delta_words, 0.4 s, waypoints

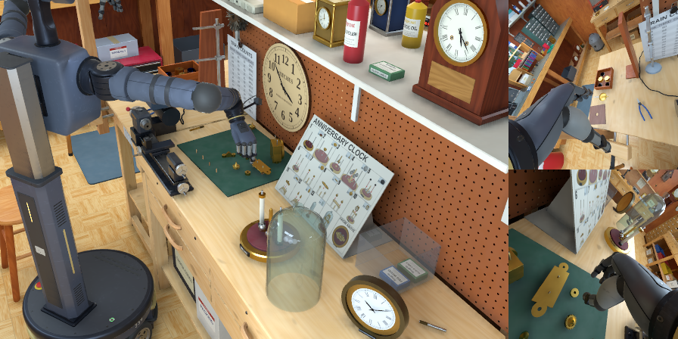R -18 1021 1671, 0 100 -1, 47 -1 -88, 21, tips 15 22 124, 15 72 125, 7 43 74, -10 41 66, -21 39 59. L -581 655 2197, 0 100 0, -48 0 -88, 96, tips 15 12 123, 21 -106 124, 4 -106 125, -13 -107 122, -28 -104 102. Base. Camera 1111, 0 54 84, 100 0 0

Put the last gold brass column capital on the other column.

R left 2 down 26 away 11 tipaway 0 close 1t500500500i500500500m500500500r500500500l501500500 L near 1 B500500500
